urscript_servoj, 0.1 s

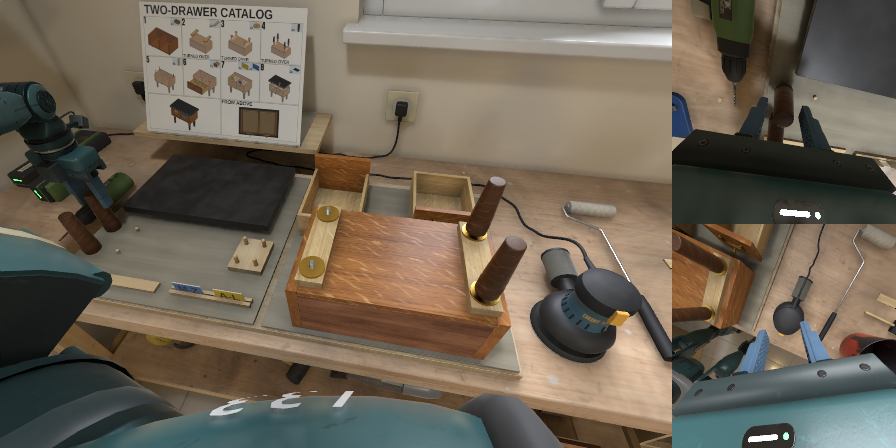R joints 106 49 -91 88 104 -85 -12, 534 -225 311, 18 24 -95, 79 -61 -1, 44. L joints 73 86 -85 54 97 -79 -17, 329 713 110, 0 0 -100, 26 -96 0, 44. Torso joints 490. Base. Head 26 45. Camera 102 36 540, 63 31 -71, 44 -90 0
servoj([1.8548, 0.8539, -1.5867, 1.5394, 1.8203, -1.4788, -0.2037]) # right
rq_move(152) # right
servoj([1.2672, 1.4977, -1.4908, 0.9409, 1.6844, -1.3781, -0.3005]) # left
rq_move(152) # left
set_torso([0.490])
set_base([0.000, 0.000, 0.0000])
set_head([0.4552, 0.7865])

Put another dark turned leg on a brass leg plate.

servoj([1.2428, 1.4885, -1.5003, 0.9275, 1.7041, -1.3480, -0.3075]) # left
set_base([0.000, 0.000, 0.0001])
